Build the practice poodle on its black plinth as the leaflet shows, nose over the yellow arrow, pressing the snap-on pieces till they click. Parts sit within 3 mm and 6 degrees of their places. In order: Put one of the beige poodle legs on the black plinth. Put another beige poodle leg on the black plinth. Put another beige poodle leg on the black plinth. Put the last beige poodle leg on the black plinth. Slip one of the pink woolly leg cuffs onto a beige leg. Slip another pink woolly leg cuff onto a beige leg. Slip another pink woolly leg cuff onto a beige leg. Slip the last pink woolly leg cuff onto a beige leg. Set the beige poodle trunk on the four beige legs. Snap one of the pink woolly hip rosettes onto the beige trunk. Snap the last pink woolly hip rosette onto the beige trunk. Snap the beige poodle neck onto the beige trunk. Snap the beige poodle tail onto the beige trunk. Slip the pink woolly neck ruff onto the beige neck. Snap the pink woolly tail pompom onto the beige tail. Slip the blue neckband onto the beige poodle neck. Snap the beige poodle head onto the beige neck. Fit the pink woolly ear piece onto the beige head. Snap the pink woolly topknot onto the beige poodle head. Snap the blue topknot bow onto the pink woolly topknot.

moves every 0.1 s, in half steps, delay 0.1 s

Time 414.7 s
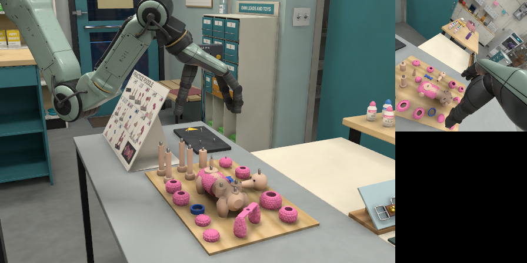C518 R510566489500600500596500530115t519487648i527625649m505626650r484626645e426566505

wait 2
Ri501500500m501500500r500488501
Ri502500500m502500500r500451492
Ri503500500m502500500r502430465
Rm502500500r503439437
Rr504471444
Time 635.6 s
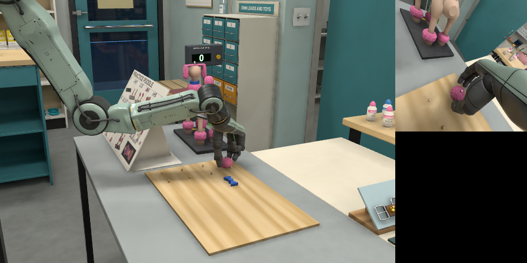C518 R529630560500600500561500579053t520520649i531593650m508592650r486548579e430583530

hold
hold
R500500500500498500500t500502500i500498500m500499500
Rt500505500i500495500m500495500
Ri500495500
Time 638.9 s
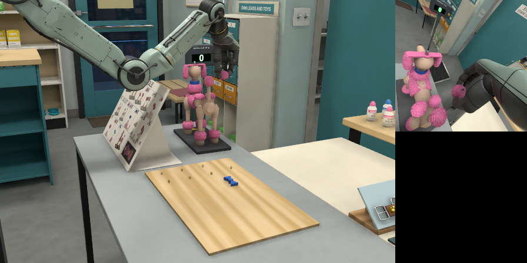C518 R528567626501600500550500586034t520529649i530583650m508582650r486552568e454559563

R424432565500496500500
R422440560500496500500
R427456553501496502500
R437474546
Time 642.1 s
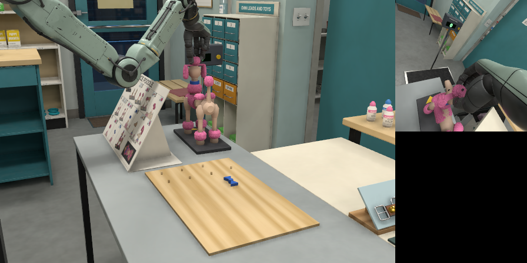C518 R503559646500600500547500588033t519529648i531582650m508581649r486552568e444559577

Rt500499500i500499500m500499500
Ri500501500m500501500
hold
Rt500500499i500501500m500501500
Rt500499500i500501500m500501500
R500500500t500495500i500504500m500505500r500500501
R500490500t500496500m500504500
R500472500t500494500i499507500m500508500r500498505
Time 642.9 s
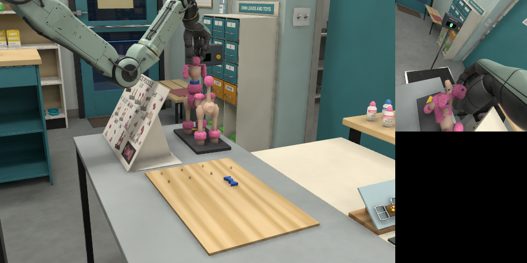C518 R503559646499600500547500588042t519525648i531586650m508586649r486552568e444559577

R503456497t500493500i499508500m500508500r500497508
R509448491500498500500t500492500i500509500m500509500r500497508
R522464475500494500500i500506500r500499506
R542494452500492500500r500500504
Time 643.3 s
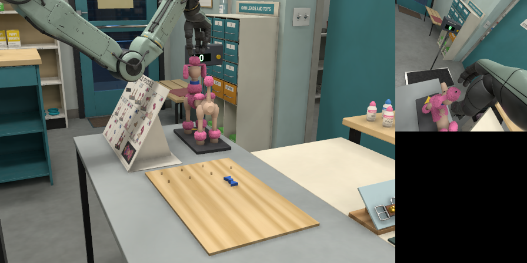C518 R505550644500600500545500589060t519517648i531596650m508596649r486549576e448555578

R562522433501488502500
R572542421501484502500
R572554417500482500500
R569558414500482500500
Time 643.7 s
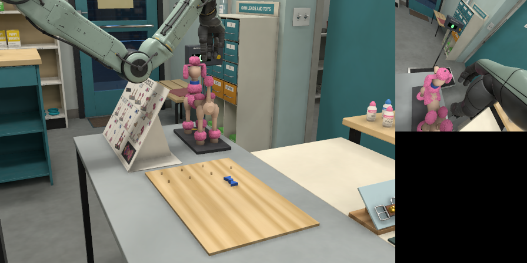C518 R518556629499600500536500593063t519515648i531598650m508597649r486549579e455554569

R563560412500480500500
R557562408500480500500
R549562405499478498500
R543564401499478498500
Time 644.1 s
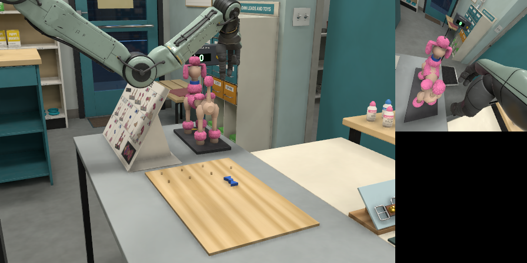C518 R532569609499600500521500598063t519515648i531598650m508597649r486549579e460555556

R536564400500478500500
R529562399500476500500
R519562397500476500500
R511562394499478498500
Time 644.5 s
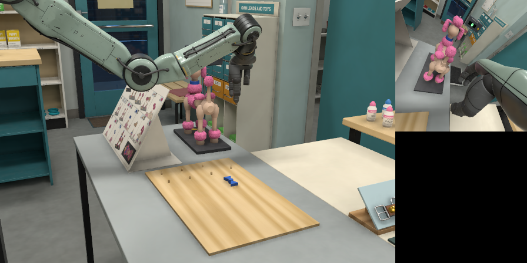C518 R539584586499600500502500600063t519515648i531598650m508597649r486549579e464554543

R502562394499478498500
R495562392498478501500
R489560393498478501500
R483558394498478501500
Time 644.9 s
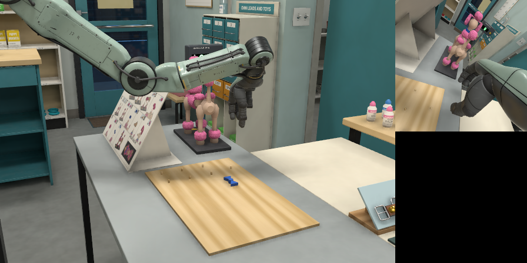C518 R539598562500600500485500599063t519515648i531598650m508597649r486549579e465555532

R476560394498480501500
R473562398497482499500
R475566410497484499500
R479568424498486501500
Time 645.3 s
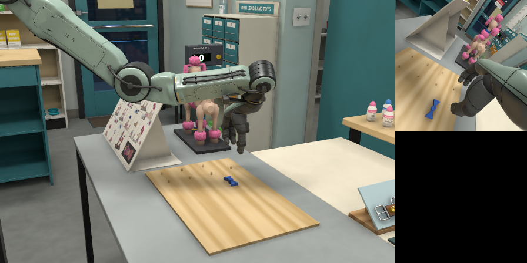C518 R534612539500600500470500595063t519515648i531598650m508597649r486549579e463557521

R487562447498490501500
R493548470498494501500
R496530491
R499510498499498498500
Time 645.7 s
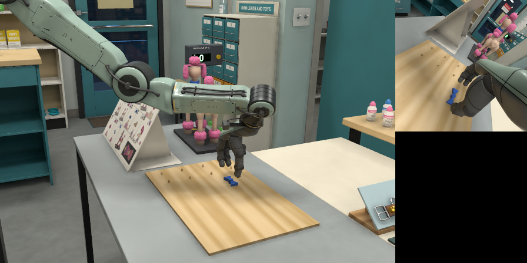C518 R531624529499600500464500593063t519515648i531598650m508597649r486549579e463556516

hold
hold
hold
R503516501500502500500
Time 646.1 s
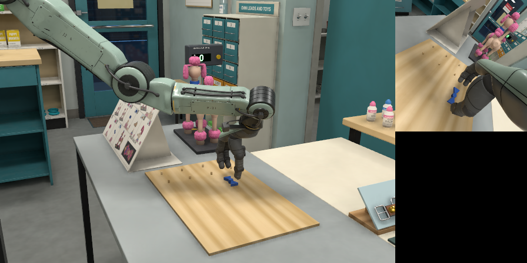C518 R531625529500600500463500593063t519515648i531598650m508597649r486549579e463556516

R503532501
R500536500500502500500
R500530500
R500518500
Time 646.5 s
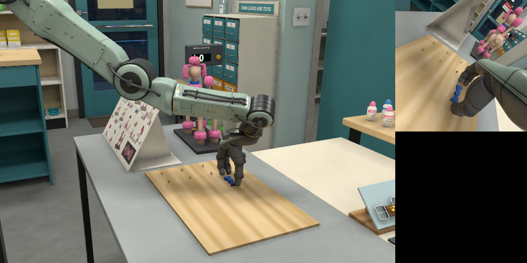C518 R531631529500600500464500593063t519515648i531598650m508597649r486549579e464554516

hold
hold
R500502500t500503500i500498500m500499500
Rt500506500i500495500m500496500
hold
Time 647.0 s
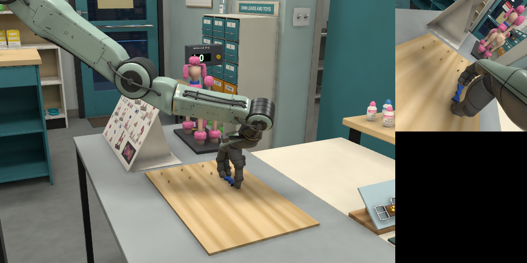C518 R531632529500600500464500593063t519515648i531598650m508597649r486549579e465553515

Rt500504500i500495500m500496500
Rt500504500i500495500m500496500
Ri500495500m500496500
Rt500503500i500495500m500496500
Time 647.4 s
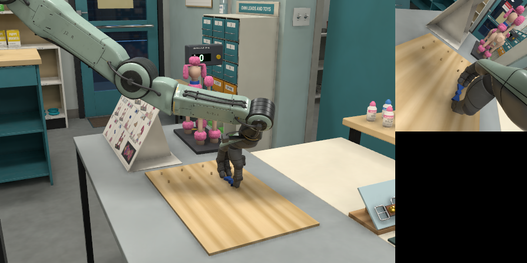C518 R531632529500600500464500593053t519521648i531594650m508592649r486549579e465553515

Rt500498500i500495500m500501500
Ri500494500
hold
Ri500498499
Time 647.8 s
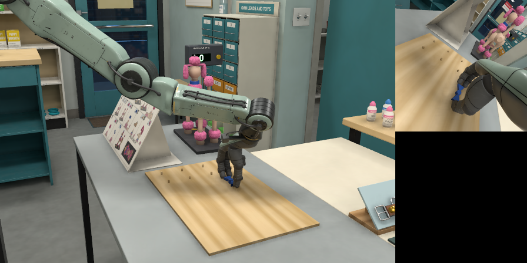C518 R531632529500600500464500593051t519520649i531590650m508592649r486549579e465553515

Rt500505500i499498499m500498500
Rt501509499i499497499m500496499r500500497
Rt501512499i499495500m500495500
R500498500r500500496
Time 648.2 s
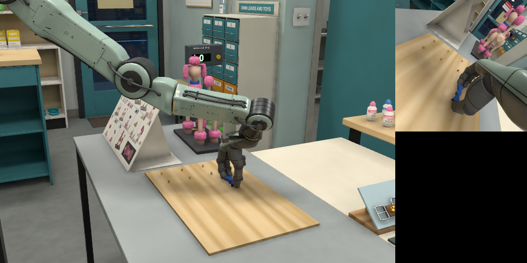C518 R531632529500600500464500593050t519521649i531589650m508590649r486549579e465553515

R499484503500502500500i500494500m500496500r500500497
R501466506500504500500i500493499m500496499r500500497
R504444518500508500500r500500497
R508426532500516500500r500501497
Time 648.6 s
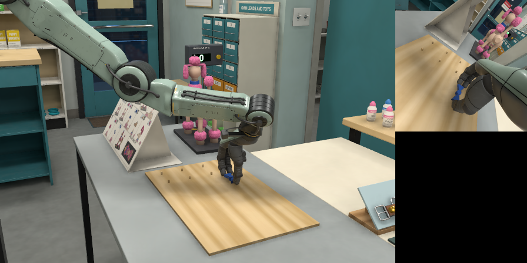C518 R531629530500600500466500594048t519522649i531589650m508590650r486549574e463556516

R513420553500522500500
R519418575501526502500r500501497
R523424590501530502500
R527430598500532500500t501510499r500501497
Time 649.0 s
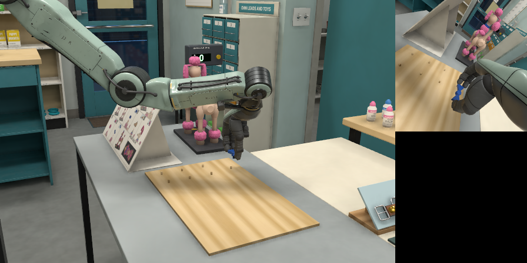C518 R534611541500600499481501598048t519522649i531589650m508589650r486550571e460560521

R526434600500536500500
R524438601502536499500
R518440604502538499500
R510438605502540499500
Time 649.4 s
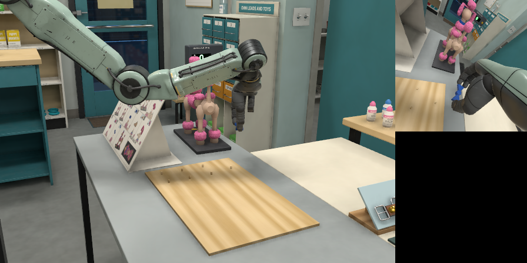C518 R540596563500600499507501600048t519522649i531588650m508589650r486551568e460561530

R501438605502540499500
R492438603502540499500
R482436600502540499500
R475436599502540499500
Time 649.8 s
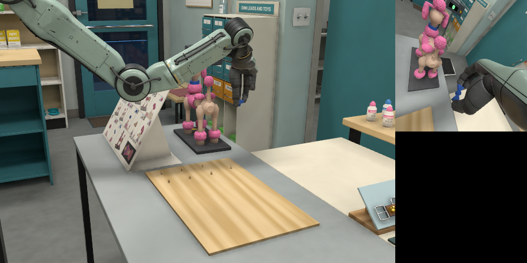C518 R541582586499600499538501593048t519522649i531588650m508589650r486551568e458562542

R467436596500538500500
R459438593500538500500
R452438592500538500500
R445438591500536500500
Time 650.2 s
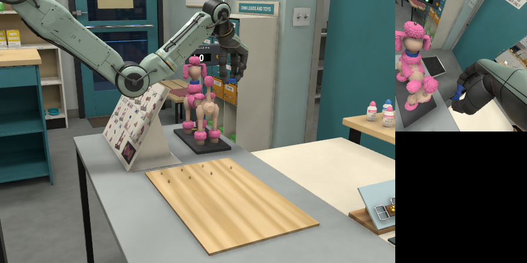C518 R534568607499600500564501577048t519522649i531588650m508589650r486551568e454562556

R440438586500534500500
R436440582500534500500
R432444582500532500500
R429448581500528500500
